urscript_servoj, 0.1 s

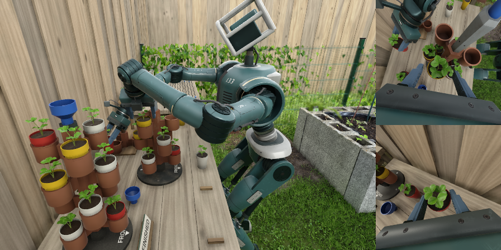R joints 97 2 -113 58 -88 31 22, 667 91 167, 54 46 -70, 65 -76 0, 55. L joints 99 52 -77 91 -61 90 -47, 479 191 314, -1 -50 -87, -100 2 0, 72. Torso joints 299. Base. Camera 341 955 611, -4 -91 -41, -100 5 -2
servoj([1.6939, 0.0371, -1.9676, 1.0111, -1.5350, 0.5493, 0.3890]) # right
rq_move(128) # right
servoj([1.7204, 0.9081, -1.3373, 1.5812, -1.0713, 1.5704, -0.8220]) # left
rq_move(87) # left
set_torso([0.299])
set_base([0.000, 0.000, 0.0000])

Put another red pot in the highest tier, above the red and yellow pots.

servoj([1.7859, 0.1067, -1.9108, 1.1251, -1.4404, 0.6148, 0.2918]) # right
rq_move(133) # right
servoj([1.7488, 0.8626, -1.3369, 1.4987, -1.0755, 1.6806, -0.9433]) # left
set_torso([0.298])
